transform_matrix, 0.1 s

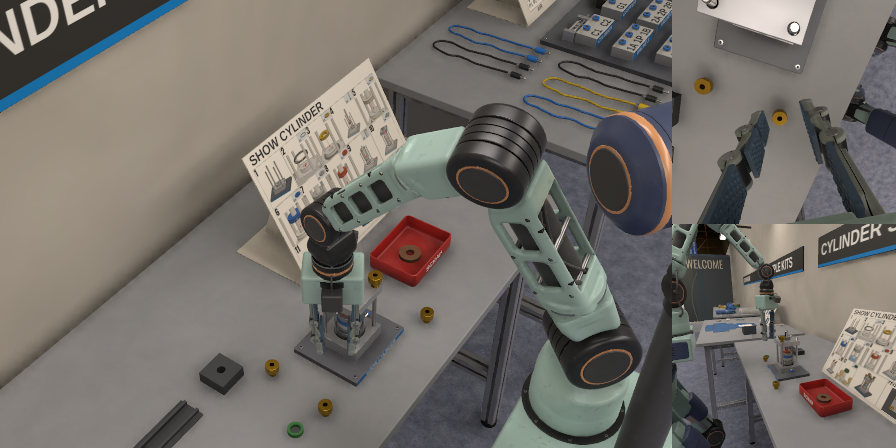R 415 46 144, -1 -2 -100, -87 -49 2, 37. Camera -104 858 1289, 40 -62 -67, -85 -53 -1
matrix: 0.490 -0.872 -0.009 0.415 -0.872 -0.490 -0.018 0.046 0.011 0.016 -1.000 0.144; gripper: 0.037

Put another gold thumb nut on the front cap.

matrix: 0.818 -0.576 -0.007 0.412 -0.576 -0.818 -0.014 0.069 0.002 0.015 -1.000 0.103
